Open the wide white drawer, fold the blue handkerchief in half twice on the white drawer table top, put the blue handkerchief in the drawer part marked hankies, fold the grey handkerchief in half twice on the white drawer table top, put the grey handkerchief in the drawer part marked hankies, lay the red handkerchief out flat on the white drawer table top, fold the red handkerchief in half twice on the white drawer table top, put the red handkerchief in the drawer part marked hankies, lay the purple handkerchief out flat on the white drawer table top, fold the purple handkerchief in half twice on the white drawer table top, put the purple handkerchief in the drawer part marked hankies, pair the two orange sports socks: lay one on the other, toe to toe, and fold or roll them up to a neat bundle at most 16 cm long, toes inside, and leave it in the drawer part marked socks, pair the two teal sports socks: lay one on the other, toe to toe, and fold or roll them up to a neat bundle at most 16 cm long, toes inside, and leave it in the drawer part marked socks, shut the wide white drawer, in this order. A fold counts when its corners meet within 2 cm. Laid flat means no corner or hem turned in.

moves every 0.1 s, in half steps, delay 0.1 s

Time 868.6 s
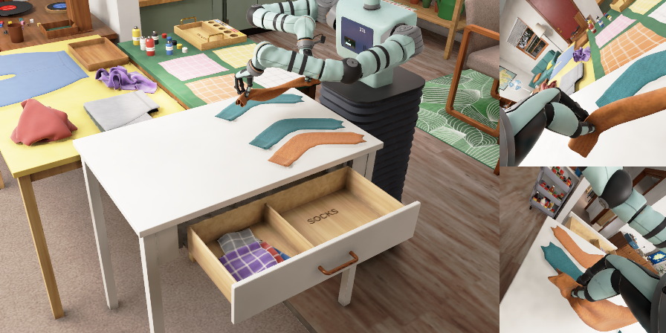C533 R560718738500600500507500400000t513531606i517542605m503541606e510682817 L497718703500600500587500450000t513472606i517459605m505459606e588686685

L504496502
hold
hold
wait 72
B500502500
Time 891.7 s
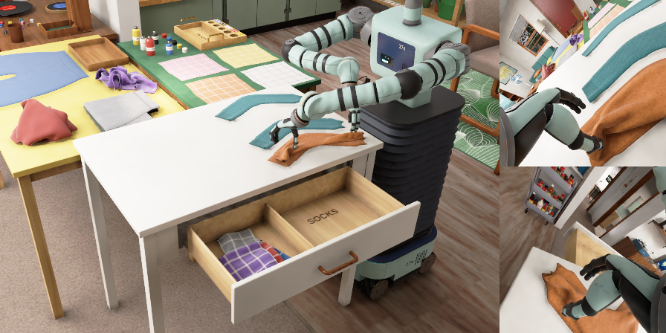C533 R597738682500600500507500400056t513505605i518573605m503574605e545698761 L534738648500600500586500449057t513495605i518427605m504426605e623674633

Le480464526
Le479468528
R498494508 L504494504500496500500t500504500i500496500m500496500e484472523
R489490521 L509492509500490500500e494474513
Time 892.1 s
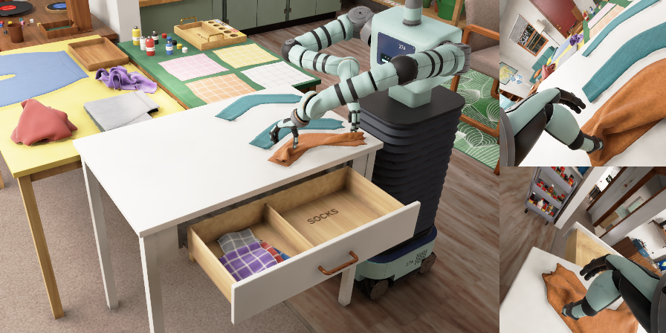C533 R597738683500600500507500400056t513505605i518573605m503574605e545698761 L534738648500600500586500450057t513496605i518426605m504426605e620664638

R478486536 L515488514500486500500t500503500e501468507
R468482551 L521488520500480500500e505460507
R460480558 L526486524500476500500e508452511
R457480559 L530486526501474498500
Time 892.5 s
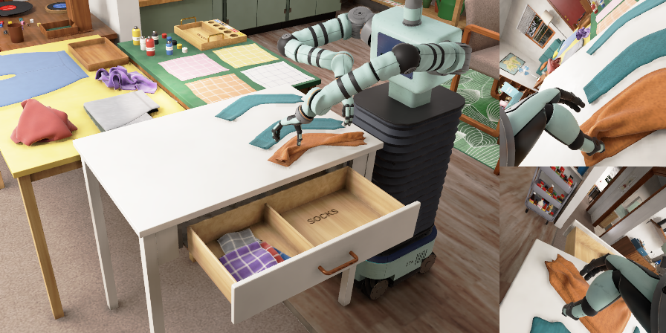C533 R591735691500600499507499400056t513505605i518573605m503574605e542696770 L537736651499600500592501461064t513499605i518423605m504422605e620655640

R460480558 L529490528501474498500
R460480554 L529492528498474499500
R459484551 L531494527498474499500
R460486549 L534496530500472500500
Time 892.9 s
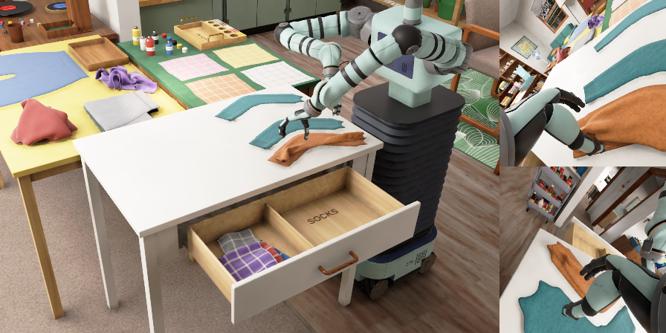C533 R580731705500600499507499400056t513505605i518573605m503574605e539689791 L544734657499600500599501483064t513499605i518423605m504422605e620640649

R463486542 L532496529500474500500
R471488530 L528498525500480500500e494482530
R478490522 L524500519501484498500e500490513
R481494520 L524502514499484497500e497492514
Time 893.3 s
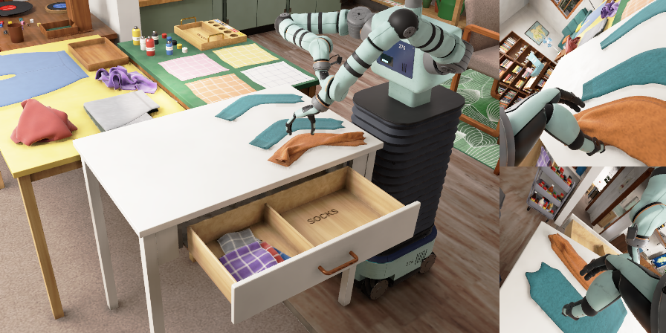C533 R573729713500600499508499400056t513505605i518573605m503574605e540685803 L550735663499600500600501500064t513499605i518423605m504422605e620634657

R481494520 L523500516500486500500e496492518
R473490527 L533502528500480500500e497488523
R462488537 L544506538500472500500e497488523
R460488540 L545508540500470500500e495494520
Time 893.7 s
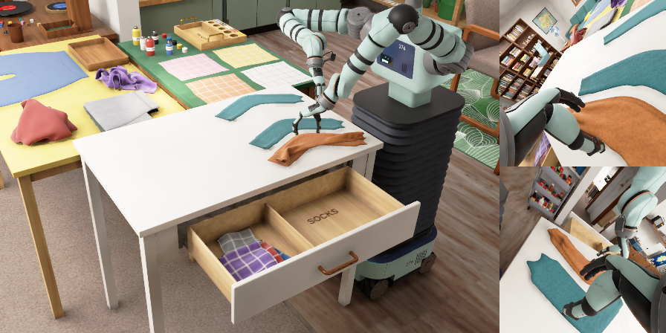C533 R567728717500600500508500400056t513505605i518573605m503574605e542682809 L555736667499600500599501513064t513499605i518423605m504422605e620632660

R462488537 L540512536501468498500e492500516
R469490527 L533514528501468498500e487512512
R477492520 L524512519500470500500e487514509
R486494511 L515514510500478500500e487518503
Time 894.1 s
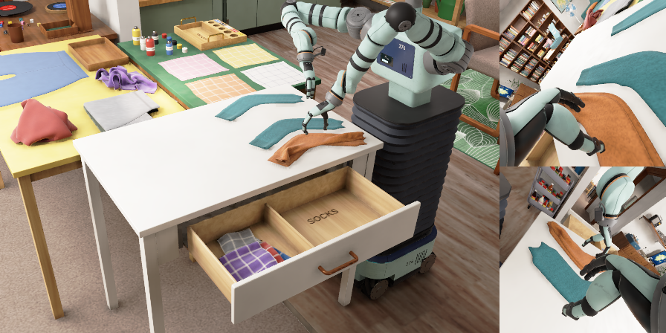C533 R559726725500600500507500400056t513505605i518573605m503574605e547676821 L563739675500600500592500539064t513499605i518423605m504422605e618632663

R495494506 L509516504500490500500e488524492
R497494505 L504520500500496500500e490528484
R498494504 L503522499e490532479
L503520499e492530480
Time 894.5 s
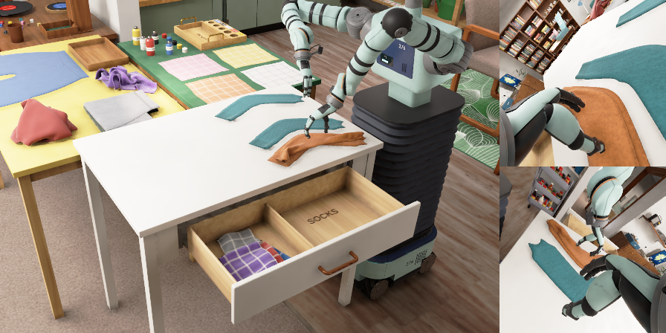C533 R557725727500600500507500400056t513505605i518573605m503574605e548675822 L564743675500600500590500544064t513499605i518423605m504422605e616636661

L501512498e495524484
L502506501e497516487
hold
hold
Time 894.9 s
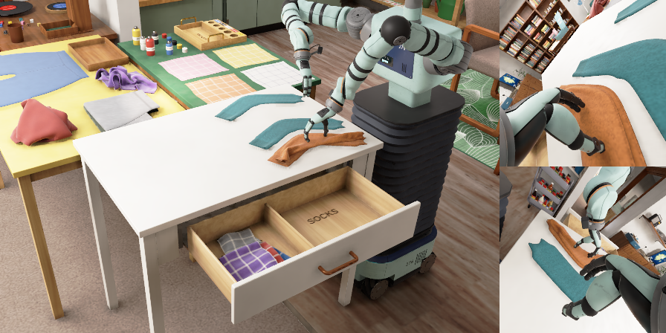C533 R557725727500600500507500400056t513505605i518573605m503574605e548675822 L564746675500600500590500543064t513499605i518423605m504422605e615640658

L503498499
hold
L504498497
R504496497 L504498496
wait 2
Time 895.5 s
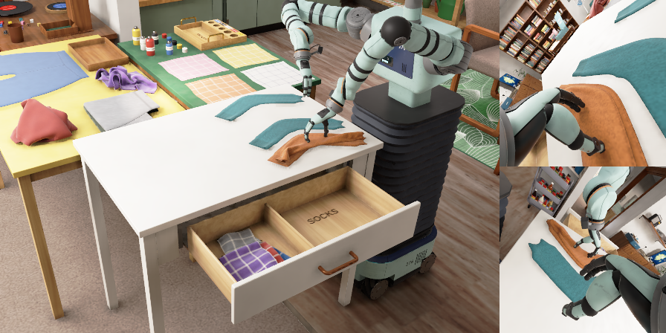C533 R557725727500600500507500400056t513505605i518573605m503574605e548675822 L564746675500600500590500543064t513499605i518423605m504422605e615641657

hold
R503498499 L503504499
L503510499e496518489
Le497520487
L503500499
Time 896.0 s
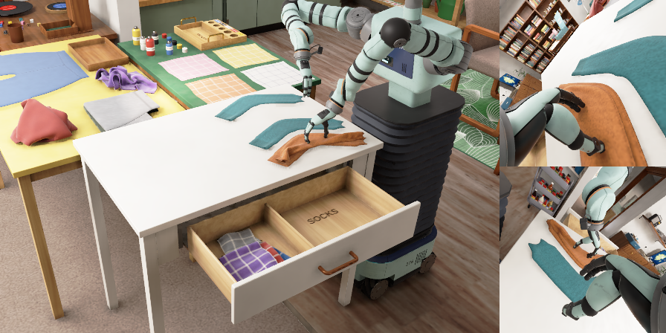C533 R557725727500600500507500400056t513505605i518573605m503574605e547675822 L564748675500600500590500543064t513499605i518423605m504422605e615642656

L502498501
hold
hold
L503498499
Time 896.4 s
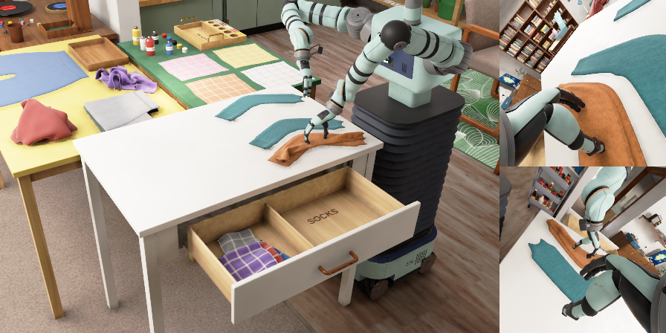C533 R557725726500600500507500400056t513505605i518573605m503574605e547675822 L564748675500600500590500543064t512499605i518423605m504422605e615643655

hold
L503500499m500500501
L503502499
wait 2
L503502499m499500500
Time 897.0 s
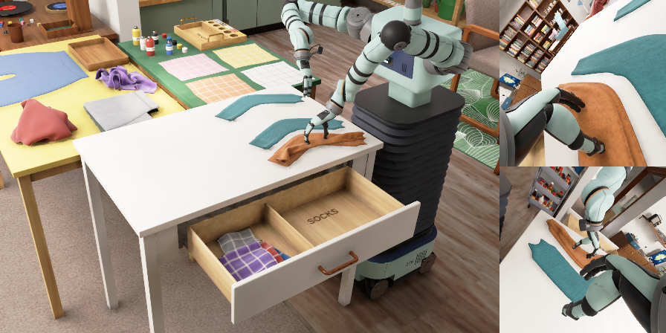C533 R557725726500600500507500400056t513505605i518573605m503574605e547675822 L564748675500600500590501543064t512499605i518423605m503423605e615643655

Lt501499500
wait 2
Li500501501
Lt500495500i500506500m500505500
L503502499i500505500
Lt500495500m500505500
Lt500495500i500505500m500505500
Lt500495500i500505500m500505500
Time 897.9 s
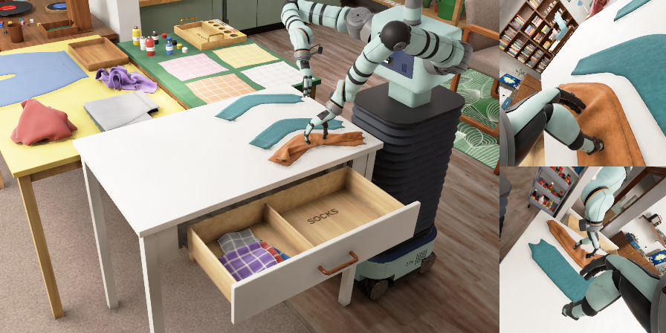C533 R557725726500600500507500400056t513505605i518573605m503574605e547675822 L564748675499600500590501543058t513496604i518427605m503426605e615644655

Lt500495500i500505500m500505500
Lt500495500i500505500m500505500
Lt500495500i500505500m500505500
Lt500495500i500505500m500505500
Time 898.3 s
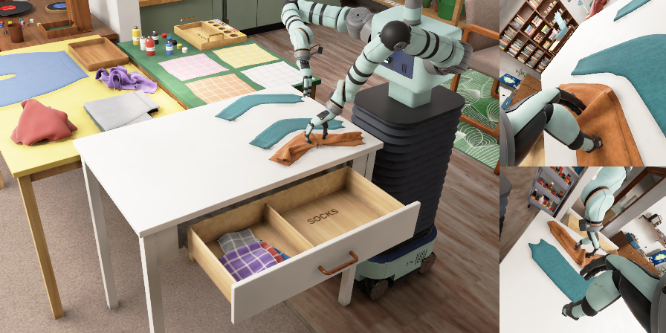C533 R557725726500600500507500400056t513505605i518573605m503574605e547675822 L564748675500600500590501543048t512492604i518432605m503432605e615644655

Lt500495500i500505500m500505500
Lt500495500i500505500m500505500
Lt500495500i500505500m500504500
Lt500495500i500505500m500504500
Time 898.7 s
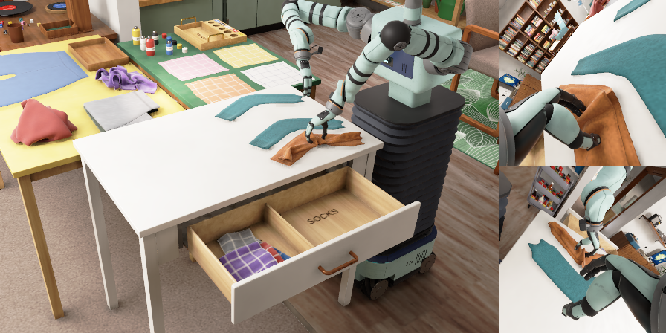C533 R557725726500600500507500400056t513505605i518573605m503574605e547675822 L564748675500600500590501543039t512489604i518437605m503437605e615644655

Li500505500m500504500
Lt501495500i500505500m500504500
Li500505500m500504500
Lt500495500i500505500m500504500
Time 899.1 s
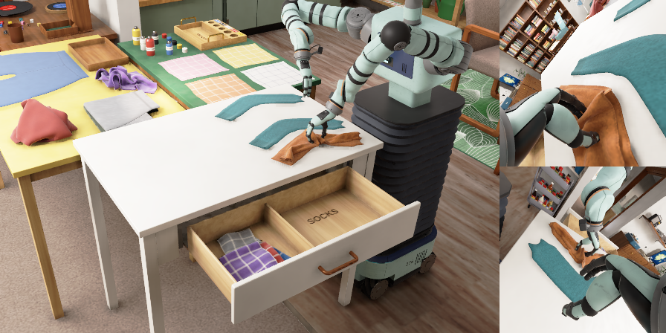C533 R557725726500600500507500400056t513505605i518573605m503574605e547675822 L564748675500600500590500543032t512486604i518441605m503441605e615644655

Lt500495500i500505500m500504500
Lt500495500i500505500m500504500
Lt500495500i500506500m500504500
Lt500494500i500506500m500504501
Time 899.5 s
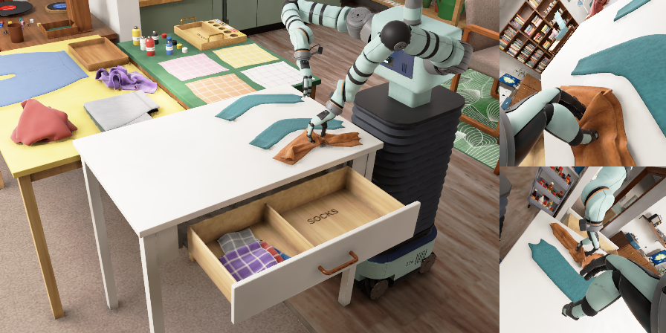C533 R557725726500600500507500400056t513505605i518573605m503574605e547675822 L564748675500600500590500543024t512482605i518446606m503445605e615643655

Lt500494500i500506500m500504501
Lt500494500i500507500m500505500
Lt500493500i500507500m500506500
L504502500t500493500i500508499m500506500
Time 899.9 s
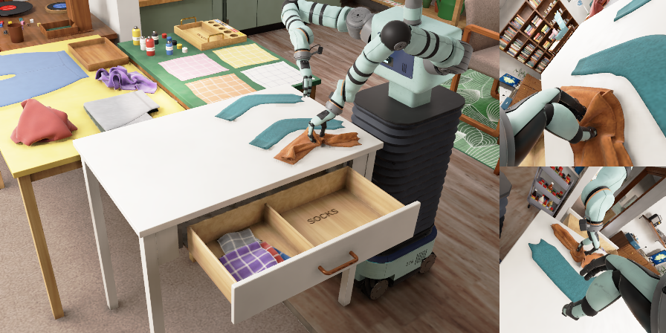C533 R557725726500600500507500400056t513505605i518573605m503574605e547675822 L564748675500600500590501543015t512478605i518451606m503450606e615643655

Lt500492499i500509497m500506499
L503502499t500496499m500507499
Li500503499m500506499
Li499501500m500506500
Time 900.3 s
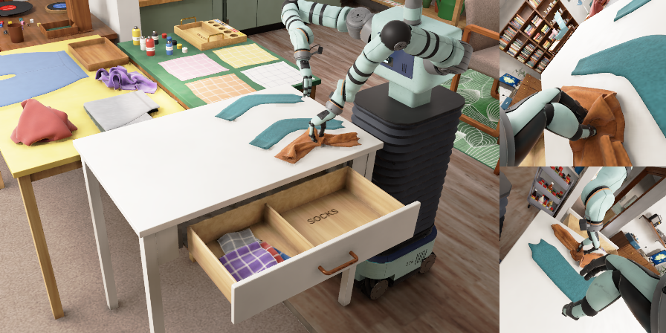C533 R557725726500600500507500400056t513505605i518573605m503574605e547675822 L564748675500600500590500543008t512477606i518456606m503456606e615643655

Lt501488497i499504498m501502498
Lt502480495i499510496m501505497
Lt503472490i498516493m501507495
L503500499t503472490
hold
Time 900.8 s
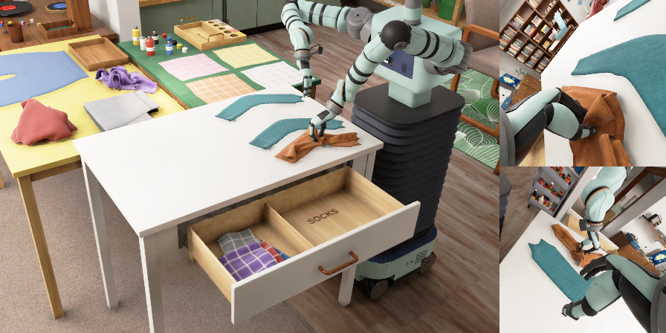C533 R557725726500600500507500400056t513505605i518573605m503574605e547675822 L564748675500600500590500543005t513475605i519457606m503457606e615643655

Lm501509496
Lt502472489i496516492m501510495
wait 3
L503494499
L503492499e504506487
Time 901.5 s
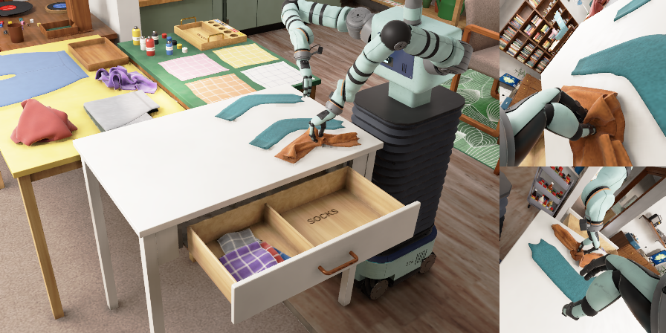C533 R557725726500600500507500400056t513505605i518573605m503574605e547675822 L564748675500600500590500543005t513475605i519457606m504457606e615643655

L504486500e510500480
L504478500e511492487
L504472500e513488487
L504470500e514490485
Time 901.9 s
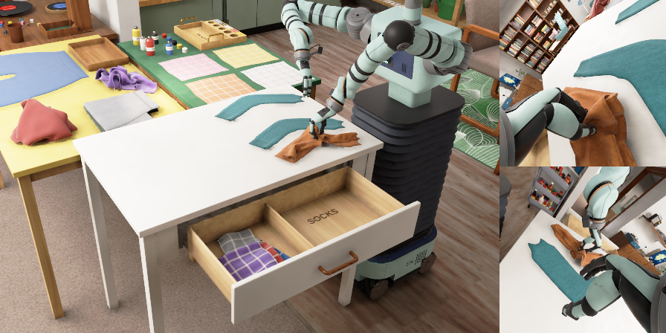C533 R557725726500600500507500400056t513505605i518573605m503574605e547675822 L564745675500600500590500543005t513475605i519457606m504457606e617642653

L503466499e515492483
L503466499
L503464499
L503462499
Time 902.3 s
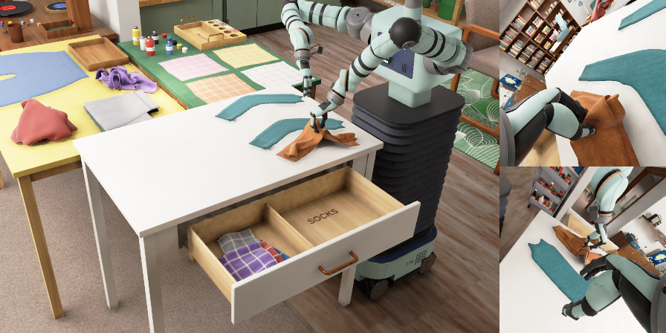C533 R557725726500600500507500400056t513505605i518573605m503574605e547675822 L564738675500600500590500543005t513475605i519457606m504457606e621639650

L504458497
L505456498
L506452496
L504452496
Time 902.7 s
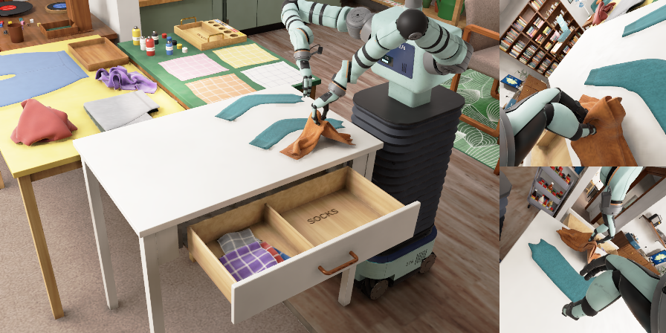C533 R557725726500600500507500400056t513505605i518573605m503574605e547675822 L565729674500600500590500543005t513475605i519457606m504457606e625633650

L504452496
L504452496
L504450496
L507452495500498500500
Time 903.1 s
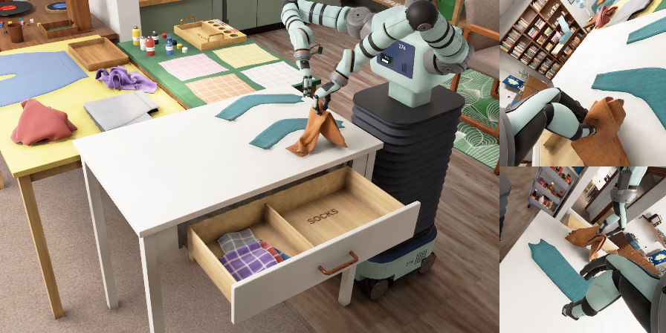C533 R557725726500600500507500400056t513505605i518573605m503574605e547675822 L565719673500600500590500543005t513475605i519457606m504457606e631626650

L508452493
L508452493e527474504
L509450491
L510450489500498500500
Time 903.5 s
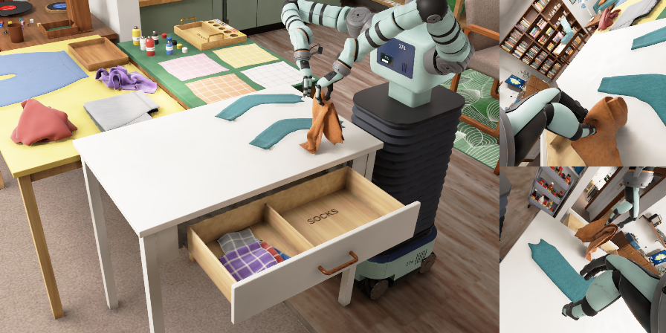C533 R557725726500600500507500400056t513505605i518573605m503574605e547675822 L566708672500600500590500544005t513475605i519457606m504457606e637620651

L508450488e529492487
L507452490500498500500e527500478
L509452491500498500500e524498483
L509454491
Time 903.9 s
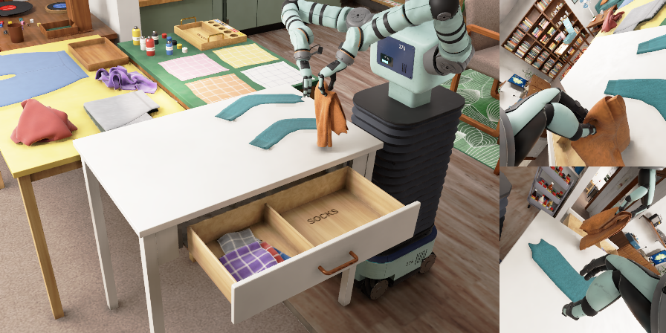C533 R557725726500600500507500400056t513505605i518573605m503574605e547675822 L567698670500600500589500545005t513475605i519457606m504457606e644617648

L508462493500498500500
L507472495
L504484497
hold
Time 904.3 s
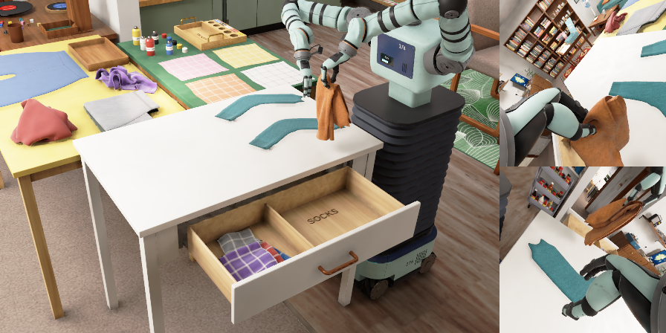C533 R557725726500600500507500400056t513505605i518573605m503574605e547675822 L568691668500600500589500546005t513475605i519457606m504457606e649615647

L503498499
hold
hold
hold
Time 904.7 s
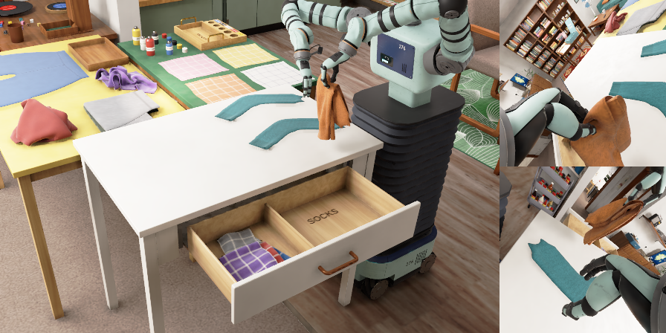C533 R557725726500600500507500400056t513505605i518573605m503574605e547675822 L568691668500600500589500547005t513475605i519457606m504457606e649615647

hold
hold
L502496501
hold
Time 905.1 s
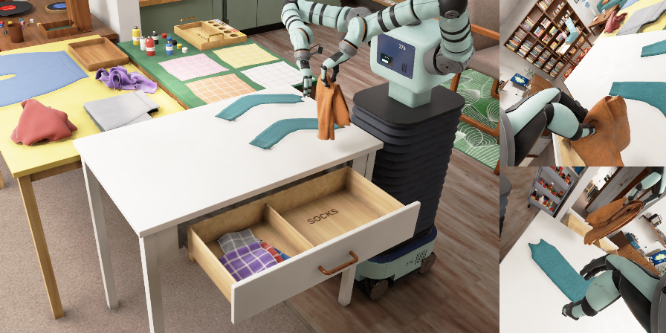C533 R557725726500600500507500400056t513505605i518573605m503574605e547675822 L568691668500600500589500547005t513475605i519457606m504457606e649615647

hold
hold
hold
hold
hold
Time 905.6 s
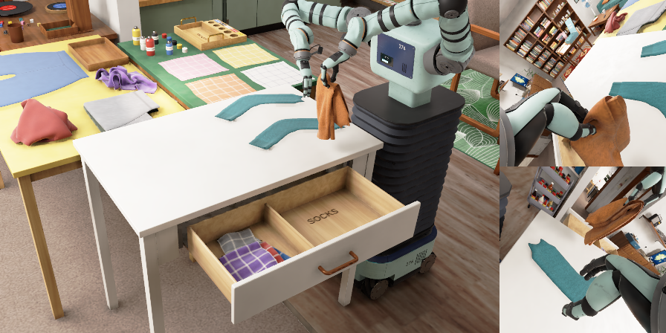C533 R557725726500600500507500400056t513505605i518573605m503574605e547675822 L568691668500600500589500547005t513475605i519457606m504457606e649615647

hold
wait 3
L510498485
L518498469504498502500
L525498454508498502500
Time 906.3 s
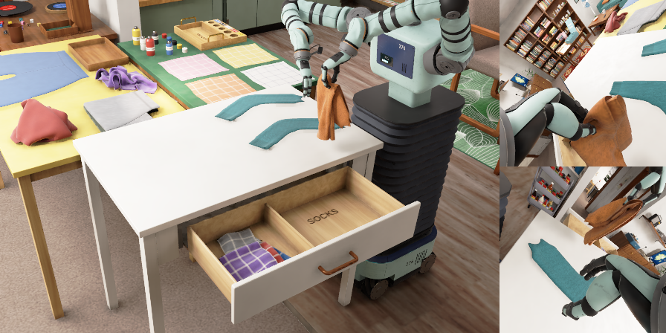C533 R557725727500600500507500400056t513505605i518573605m503574605e547675822 L570691665499600501588500547005t513475605i519457606m504457606e652615644

L530498444508498502500
L531498437508498502500
L530498439508498502500
L528500440506498501500e546540452
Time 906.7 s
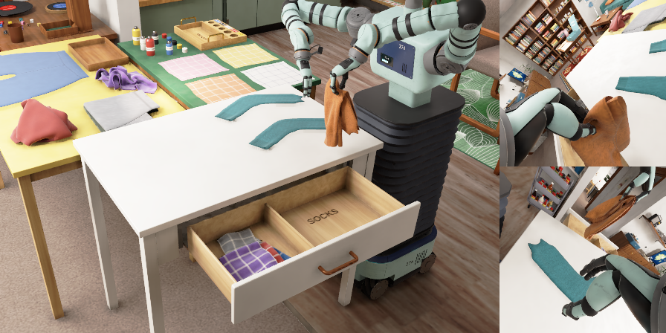C533 R557725726500600500507500400056t513505605i518573605m503574605e547675822 L575691654498600507588498548005t513475605i519457606m504457606e660619637

L528500440506496501500
L526500439508496502500t503472489
L526500439508498502500
L526502439506498501500
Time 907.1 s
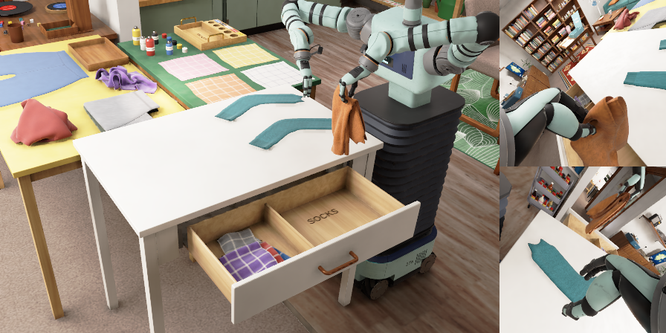C533 R557725726500600500507500400056t513505605i518573605m503574605e547675822 L580692641497599513587497550005t513475605i519457606m504457606e671627627

L524506438505498503500
L524508438505498503500
L523510436504496500500
L523514436504496500500
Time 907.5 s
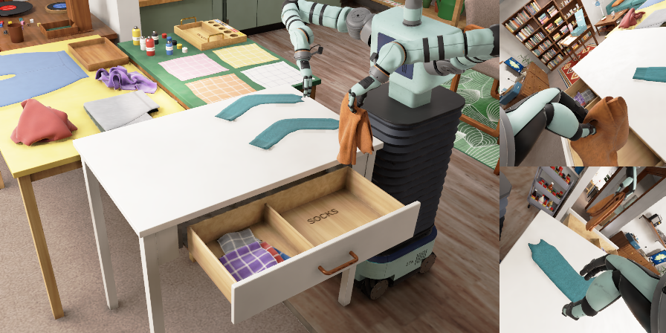C533 R557725726500600500507500400056t513505605i518573605m503574605e547675822 L585694627495598517586495551005t513475605i519458606m504457606e680634622

L522516437505498503500
L521518441505498503500
L520520443504498500500e508516493
L517520448504498500500e505512494
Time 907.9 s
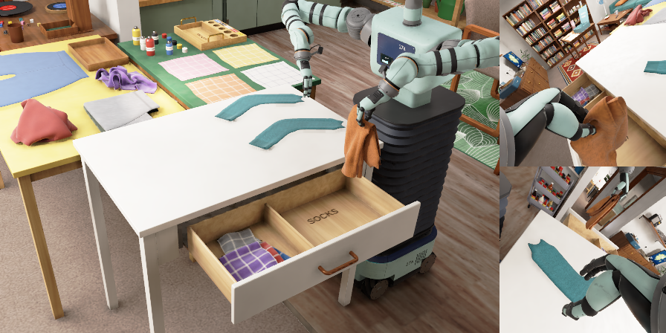C533 R557725726500600500507500400056t513505605i518573605m503574605e547675822 L590698613494597522585494552005t513475605i519458606m504457606e685640620

L516522454504496502500e504514493
L515528456504496502500
L514536458
L511542461502498501500
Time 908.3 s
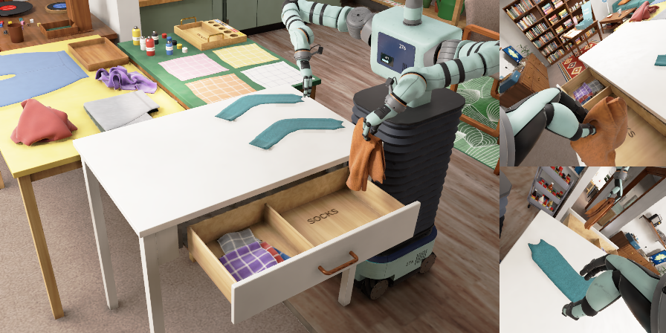C533 R557725726500600500507500400056t513505605i518573605m503574605e547675822 L593705603493597525584492553005t512475605i519458606m504457606e687643618

L509544464504498502500
L506544474
L504542484503498499500
L500538491
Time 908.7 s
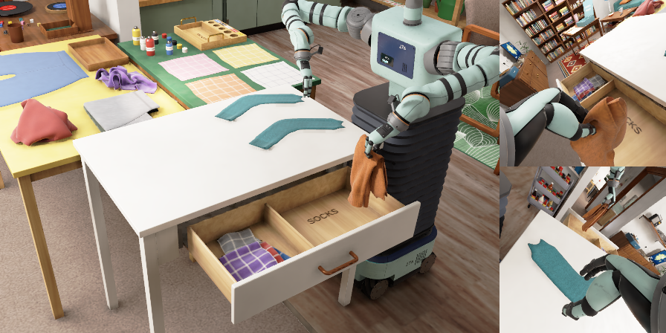C533 R557725726500600500507500400056t513505605i518573605m503574605e547675822 L594717595493596528584491554005t512475605i519458606m504457606e684649616

L497536496501500498500
L497536501502500496500
L497536501
L496534498501500498500e475510496
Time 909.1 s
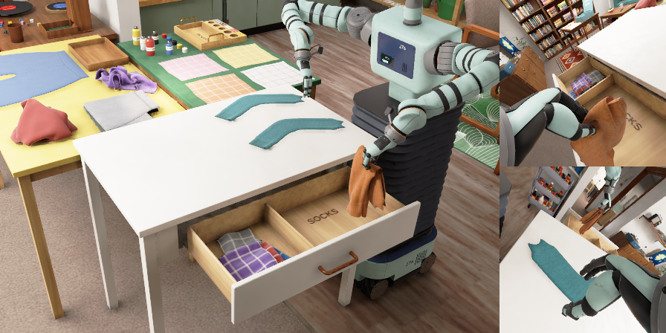C533 R557725726500600500507500400056t513505605i518573605m503574605e547675822 L593724594495596529583488554005t512475605i519458606m504457606e681651615

L498532499502500496500
L497524501
L499514502
L502506501
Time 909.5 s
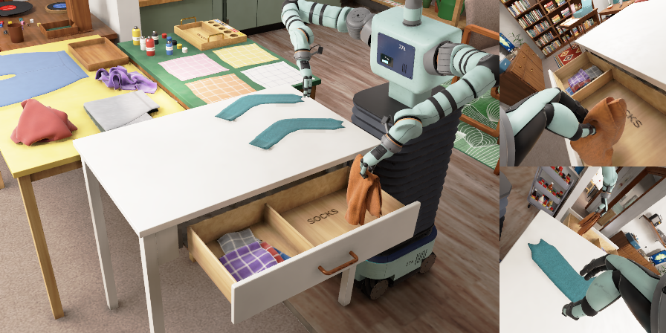C533 R557725726500600500507500400056t513505605i518573605m503574605e547675822 L592731594496595530583486554005t512475605i519458606m504457606e677653614

L502500501
hold
hold
hold
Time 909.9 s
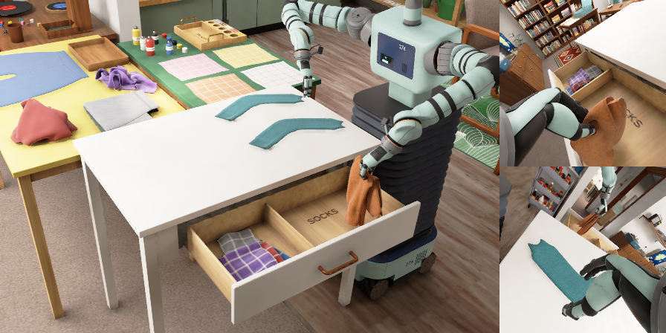C533 R557725726500600500507500400056t513505605i518573605m503574605e547675822 L592732594496595530583486554005t512475605i519458606m504457606e676654614

hold
hold
L500494504
hold
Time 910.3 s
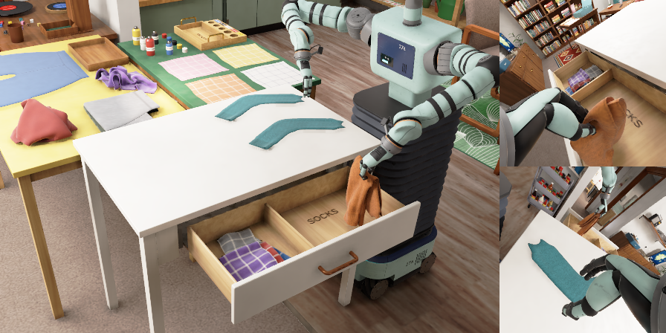C533 R557725726500600500507500400056t513505605i518573605m503574605e547675822 L592732594496595530583486554005t512475605i519458606m504457606e676654614

hold
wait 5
L500504500501498498500
L498512499
L492518498504498497500
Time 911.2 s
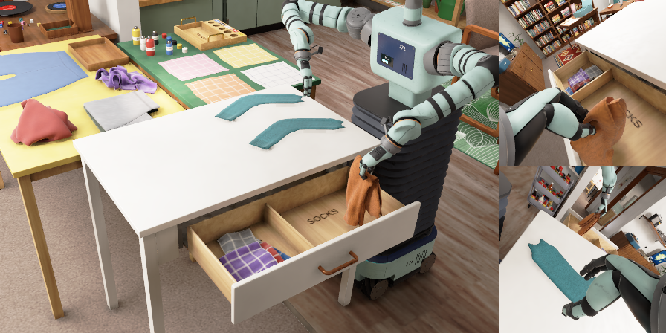C533 R557725726500600500507500400056t513505605i518573605m503574605e547675822 L592732594497595530583486554005t512475605i519458606m504457606e676654614

L487520498504496497500
L487520496502492496500
L487514496501490498500
L484510496502486501500
